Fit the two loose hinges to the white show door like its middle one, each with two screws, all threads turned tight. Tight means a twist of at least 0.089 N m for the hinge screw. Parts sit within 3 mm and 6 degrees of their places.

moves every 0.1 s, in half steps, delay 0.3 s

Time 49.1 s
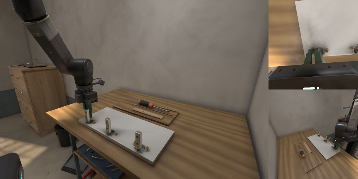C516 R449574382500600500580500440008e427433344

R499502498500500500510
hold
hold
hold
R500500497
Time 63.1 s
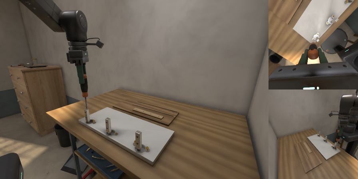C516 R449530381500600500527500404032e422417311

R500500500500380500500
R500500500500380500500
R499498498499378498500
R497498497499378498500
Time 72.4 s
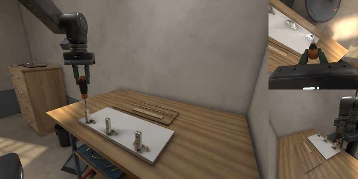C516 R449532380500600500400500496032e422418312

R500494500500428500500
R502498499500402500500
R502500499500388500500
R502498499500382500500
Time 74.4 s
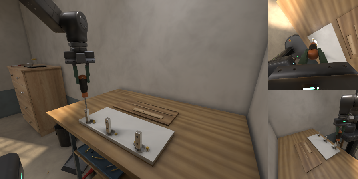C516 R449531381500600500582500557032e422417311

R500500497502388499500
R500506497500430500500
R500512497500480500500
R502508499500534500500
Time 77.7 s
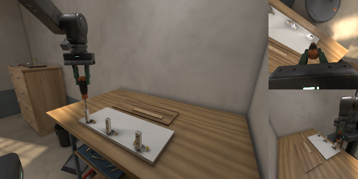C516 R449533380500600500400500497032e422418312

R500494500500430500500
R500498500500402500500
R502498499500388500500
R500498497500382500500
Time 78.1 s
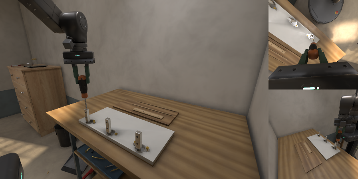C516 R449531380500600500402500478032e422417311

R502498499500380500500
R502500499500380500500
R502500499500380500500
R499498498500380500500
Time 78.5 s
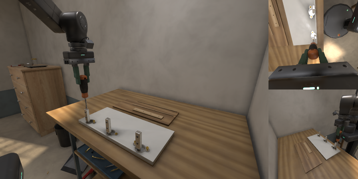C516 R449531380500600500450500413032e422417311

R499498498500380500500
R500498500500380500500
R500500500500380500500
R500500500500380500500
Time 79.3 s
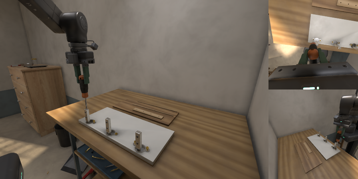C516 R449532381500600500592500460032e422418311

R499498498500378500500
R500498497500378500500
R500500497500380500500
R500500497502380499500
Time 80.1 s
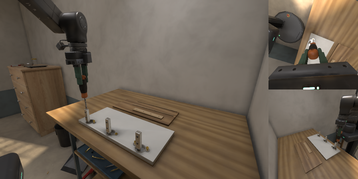C516 R448532381500600500507500600032e422417311

R500502500500572500500
R500502500500598500500
R502502499501614502500
R502502499501620502500
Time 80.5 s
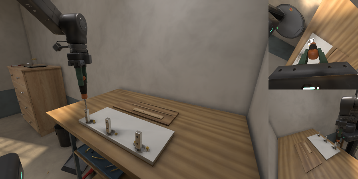C516 R448533381500600500497500600032e422418312

R502502499500622500500
R500502500500622500500
R500502497500622500500
R500502497500622500500
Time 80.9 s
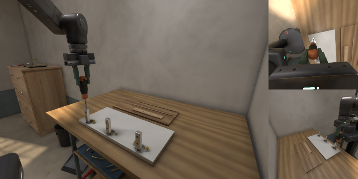C516 R449533381500600500569500572032e422418312

R502502499500622500500
R502502499500622500500
R500502497500624500500
R500502497502624499500
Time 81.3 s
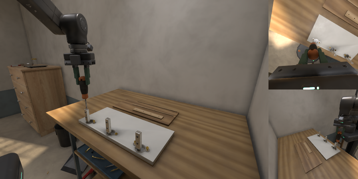C516 R449533381500600500598500480032e422418312

R500502497500622500500
R502502496501622502500
R502502496501622502500
R500502497500622500500
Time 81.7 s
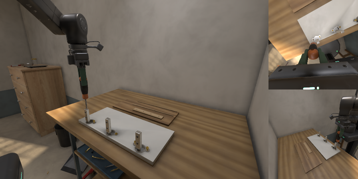C516 R449533381500600500545500411032e422418312

R499502498500622500500
R499502498500622500500
R499502498500622500500
R499502498500622500500
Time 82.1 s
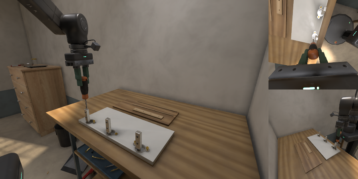C516 R449533380500600500468500405032e422418312

R499502498500614500500
R500502497500572500500
R500502497500528500500
hold
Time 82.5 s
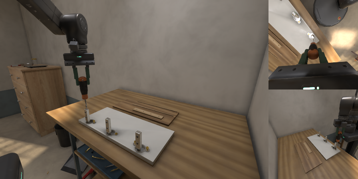C516 R449533380500600500406500466032e422418312

hold
R500496497
R500490497500496500500
R500490497500478500500
R502494499500454500500
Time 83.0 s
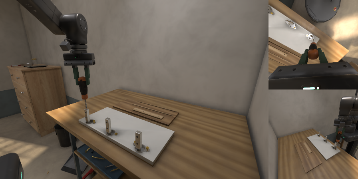C516 R449533380500600500400500497032e422418312

R500498500500422500500
R500498500500398500500
R502498499500386500500
R502498499500384500500
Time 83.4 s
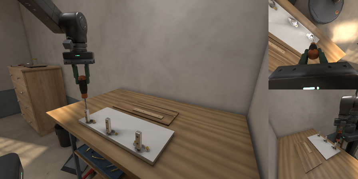C516 R449532380500600500402500480032e422417311

R502500499500384500500
R500500497500384500500
R500498497500384500500
R500498500500384500500
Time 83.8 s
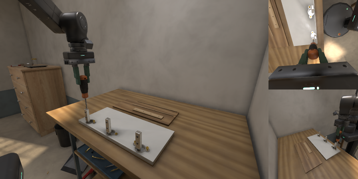C516 R449532380500600500447500415032e422418311

R500498500500384500500
R500500500500382500500
R499498498500382500500
R499498498500384500500
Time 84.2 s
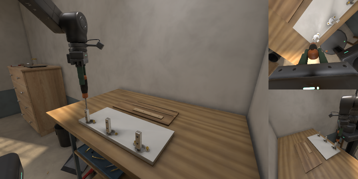C516 R449532380500600500530500405032e422418311

R500498497500384500500
R502500499500392500500
R500506500500432500500
R499512498500478500500
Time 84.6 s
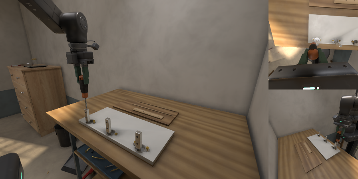C516 R449532381500600500593500462032e422418311

R500508497500518500500
R500502497500546500500
R500502497500578500500
R500502497500604500500
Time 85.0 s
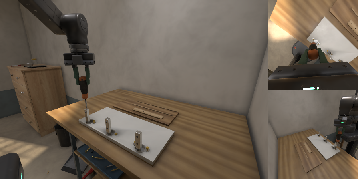C516 R449533381500600500599500512032e422418312

R500502497500616500500
R500502497500620500500
R502502496501620502500
R502502496501618502500
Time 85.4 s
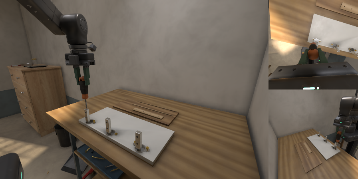C516 R449533381500600500592500461032e422418312

R500502497501618502500
R499502498500620500500
R499502498500620500500
R500502497501618502500
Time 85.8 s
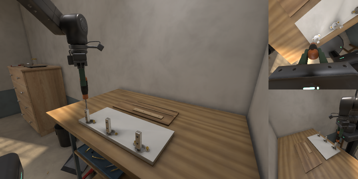C516 R449533380500600500529500404032e422418312

R500502497501618502500
R500502497500612500500
R499502498500570500500
R499502498500528500500
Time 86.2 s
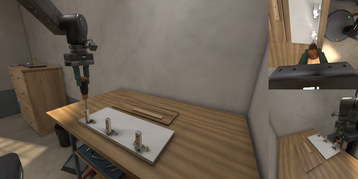C516 R449533380500600500446500416032e422418312

hold
R500502497
hold
R500502497501500502500
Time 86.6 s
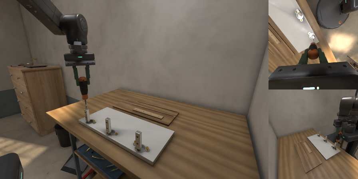C516 R449533380500600500412500453032e422418312

R500500497500498500500
R500492497500498500500
R502486499500492500500
R504484499500458500500
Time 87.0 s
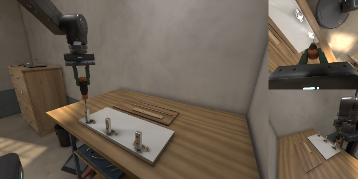C516 R449533380500600500411500454032e422418312

R506488500500420500500
R508488501500396500500
R510488502500386500500
R510488502500382500500
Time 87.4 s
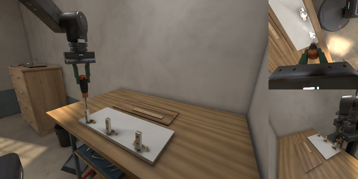C516 R449531380500600500424500435032e422417311

R510488502500380500500
R510488499500380500500
R511490498500380500500
R510492496500380500500
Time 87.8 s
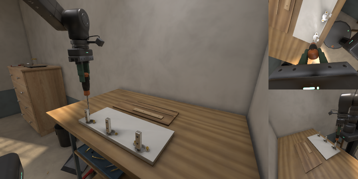C516 R451529381500600500498500400032e422417311

R510492496500382500500
R510494496500382500500
R510496494500380500500
R511496491500380500500
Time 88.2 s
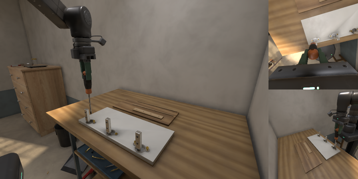C516 R453527381500600500577500436032e423417310

R512496490500380500500
R511498488500380500500
R508500488500380500500
R508500488502382499500
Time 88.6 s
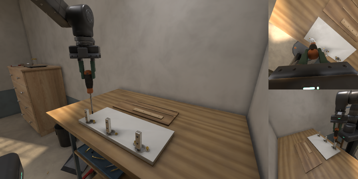C516 R456526380500600500598500519032e423417309

R507498486502382499500
R504498486500380500500
R504498486500380500500
R503500485500380500500
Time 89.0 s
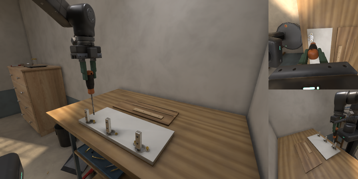C516 R457526378500600500556500583032e424417308

R500498484500384500500
R500498487502402499500
R499498490502424499500
R499500493500452500500
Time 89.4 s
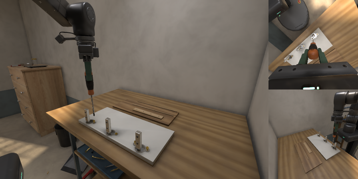C516 R458526375500600500461500592032e424416306

R500500494500474500500
R500498497500488500500
hold
hold
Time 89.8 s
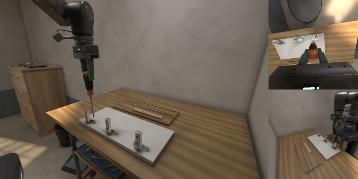C516 R458526373500600500423500564032e423416305

hold
R499508498
R499518498
R499520498
R500516500
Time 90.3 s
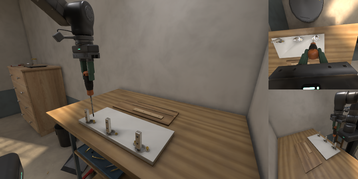C516 R458526373500600500420500560032e423416304

R500512497
R500512497
hold
hold
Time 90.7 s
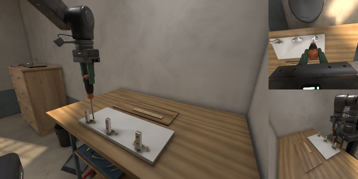C516 R458530373500600500420500560032e424416307

R502502499500536500500
R502502499500572500500
R500502500500598500500
R500502500500614500500
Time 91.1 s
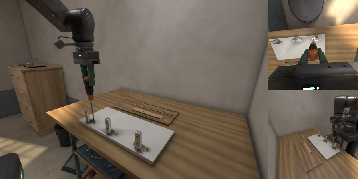C516 R458531373500600500420500560032e424417308

R500502500500620500500
R502502499500622500500
R500502497500622500500
R500502497500622500500
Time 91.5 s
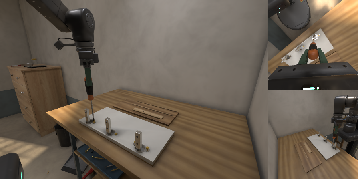C516 R458532373500600500475500597032e424417308

R502502499500622500500
R502502499500622500500
R502502499500622500500
R500502497500622500500
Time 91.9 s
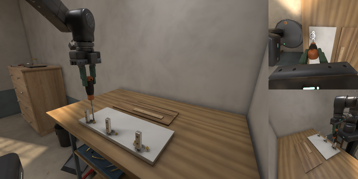C516 R458532373500600500550500586032e424417308

R500502497500622500500
R500502497500620500500
R502502499498620501500
R500502497498622501500
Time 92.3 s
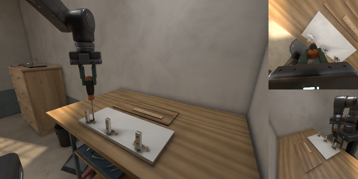C516 R458532373500600500600500503032e424417308

R500502497500622500500
R499502496500622500500
R500502497500622500500
R500502497500622500500
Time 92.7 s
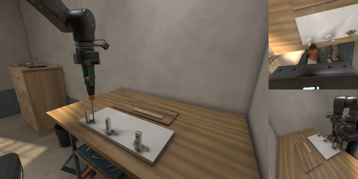C516 R458532374500600500565500424032e424417308

R500502497500622500500
R500502497500622500500
R500502497500622500500
R499502498500622500500
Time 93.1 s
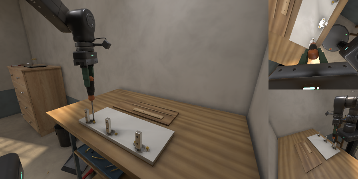C516 R458532373500600500481500402032e424417308

R499502498500622500500
R499502498500612500500
R500502497500572500500
hold
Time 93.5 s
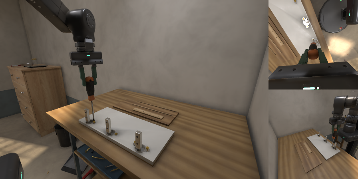C516 R458532373500600500417500444032e424417308

hold
hold
R500496497
R500490497500494500500
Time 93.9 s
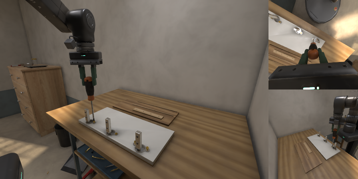C516 R458532373500600500400500506032e424417308

R500490497500464500500
R500494500500430500500
R500498500500404500500
R502498499500388500500
R500498497500380500500
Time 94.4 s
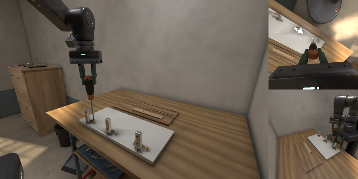C516 R458531373500600500400500495032e424417307

R502498499500380500500
R500500500500380500500
R500500500500380500500
R499498498500380500500
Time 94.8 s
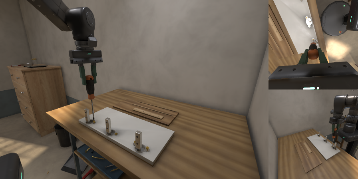C516 R458530373500600500434500425032e424417307

R500498497500380500500
R502498499500380500500
R500500500500380500500
R500500500500380500500
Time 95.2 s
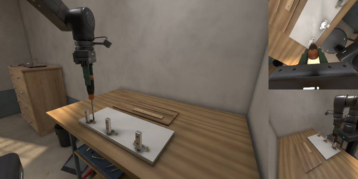C516 R458531373500600500506500400032e424417307

R499498498500380500500
R499498498500380500500
R499498498500380500500
R499498498500380500500
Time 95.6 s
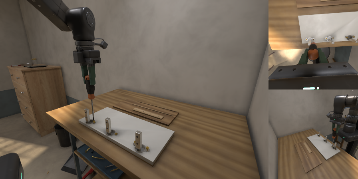C516 R458531373500600500588500452032e424417307

R499498498500380500500
R500500497500380500500
R500500497502380499500
R500498497502380499500
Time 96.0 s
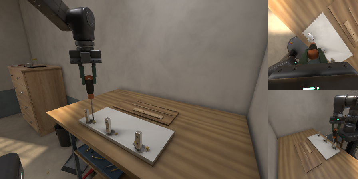C516 R458530373500600500592500538032e424417307

R499498498500388500500
R499506498500428500500
R500512497500480500500
R502508499500534500500
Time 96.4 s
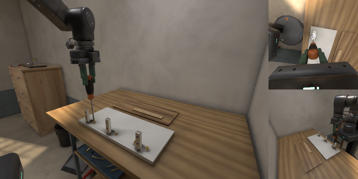C516 R458531373500600500528500596032e424417307

R502502499500572500500
R500502500500600500500
R499502498500616500500
R502502499500620500500
